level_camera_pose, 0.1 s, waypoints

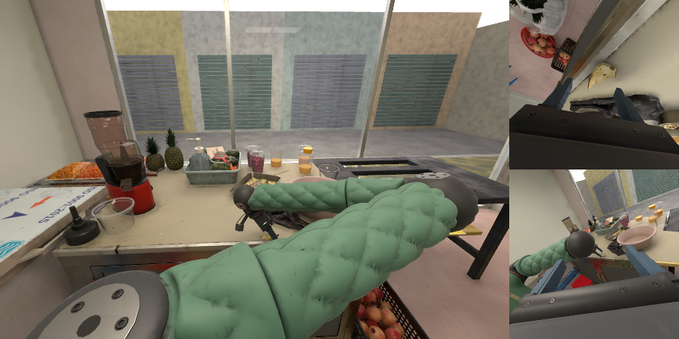R 551 175 238, -68 7 73, 73 21 65, 110. L 54 546 670, 43 88 21, -44 0 90, 76. Camera 1392, 0 38 92, 100 1 0
R638544309432507573573521565110 L513636417543588521456500590076

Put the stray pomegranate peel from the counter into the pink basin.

R638544310432507573573521565110 L514638417542588521456500590076
